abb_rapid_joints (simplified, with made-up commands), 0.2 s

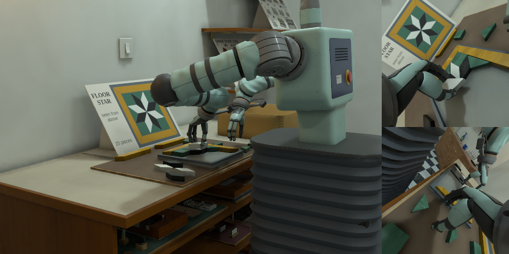R joints 54 73 -72 118 112 -48 -35, 367 -181 64, 1 1 -100, 0 100 1, 54, tips 12 6 105, 20 72 105, 6 72 106. L joints 69 36 -81 117 57 -95 116, 422 12 70, 0 0 -100, -97 24 0, 26, tips 13 -19 104, 20 -57 105, 5 -58 105. Torso joints 268. Base. Camera -440 1390 423, 54 -83 -18, -84 -54 0
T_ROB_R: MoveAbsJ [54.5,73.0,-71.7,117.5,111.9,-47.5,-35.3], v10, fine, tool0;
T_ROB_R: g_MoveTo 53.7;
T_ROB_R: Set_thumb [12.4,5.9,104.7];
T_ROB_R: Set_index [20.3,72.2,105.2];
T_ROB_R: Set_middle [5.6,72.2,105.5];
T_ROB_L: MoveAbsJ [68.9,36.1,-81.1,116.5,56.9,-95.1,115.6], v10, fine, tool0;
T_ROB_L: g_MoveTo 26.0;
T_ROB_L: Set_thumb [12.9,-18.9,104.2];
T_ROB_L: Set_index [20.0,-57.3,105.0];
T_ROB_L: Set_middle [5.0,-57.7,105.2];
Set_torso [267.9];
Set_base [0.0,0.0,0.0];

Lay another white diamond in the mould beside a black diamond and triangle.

T_ROB_R: MoveAbsJ [49.1,80.9,-69.4,119.6,119.0,-47.3,-45.6], v300, fine, tool0;
T_ROB_R: Set_thumb [12.4,5.6,104.7];
T_ROB_R: Set_index [20.3,72.4,105.2];
T_ROB_R: Set_middle [5.5,72.4,105.5];
T_ROB_L: MoveAbsJ [70.2,25.8,-81.4,112.3,63.6,-110.2,132.6], v300, fine, tool0;
T_ROB_L: g_MoveTo 11.4;
T_ROB_L: Set_thumb [13.1,-28.8,102.2];
T_ROB_L: Set_index [19.3,-53.3,104.1];
T_ROB_L: Set_middle [4.9,-51.7,103.2];
Set_torso [267.0];
